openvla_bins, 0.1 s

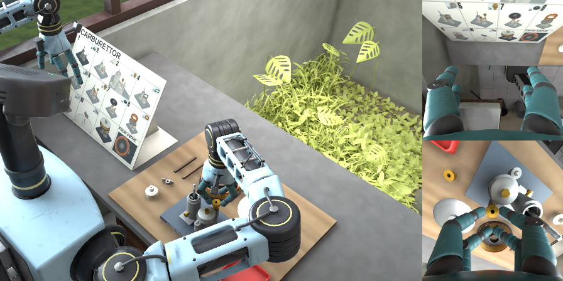R 17 147 1224, -4 72 69, -99 -14 9, 20, tips 19 -18 131, 19 18 131, -19 7 128, -19 -8 127. L -425 -192 1306, -4 72 69, 73 49 -48, 112, tips 19 66 131, 19 -66 131, -19 -66 131, -19 66 131. Base. Camera 1054, 4 -72 -69

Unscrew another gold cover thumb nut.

131 130 126 126 161 160 59 128 128 128 128 128 128 128 128 128 128 128 128 128 128 128 128 128 128 255 128 128 128 128 128 128 128 128 128 128 128 128 128 128 128
